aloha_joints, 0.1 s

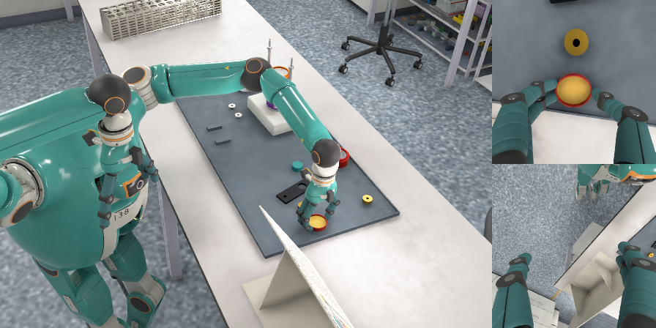R joints -12 146 62 97 -36 100 141, 319 -192 367, 0 0 -100, 1 100 0, 126, tips 0 -75 146, 12 74 147, -12 74 147. L joints 104 52 -102 68 -69 72 90, 587 237 27, 1 -1 -100, 54 84 0, 50, tips 0 34 146, 12 -33 147, -12 -33 147. Torso joints 472. Base. Camera 858 -775 1108, -33 68 -65, 89 45 1
[1.820, 0.904, -1.787, 1.187, -1.200, 1.249, 1.566, 0.40, 0.000, 0.034, 0.146, 0.012, -0.033, 0.147, -0.012, -0.033, 0.147, -0.216, 2.545, 1.090, 1.695, -0.626, 1.739, 2.463, 1.00, 0.000, -0.075, 0.146, 0.012, 0.074, 0.147, -0.012, 0.074, 0.147, 0.472, 0.000, 0.000, 0.000]

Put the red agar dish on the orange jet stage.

[1.820, 0.904, -1.787, 1.187, -1.200, 1.249, 1.566, 0.27, 0.000, 0.027, 0.144, 0.012, -0.028, 0.146, -0.012, -0.028, 0.146, -0.215, 2.545, 1.090, 1.695, -0.626, 1.739, 2.463, 1.00, 0.000, -0.075, 0.146, 0.012, 0.074, 0.147, -0.012, 0.074, 0.147, 0.472, 0.000, 0.000, 0.000]
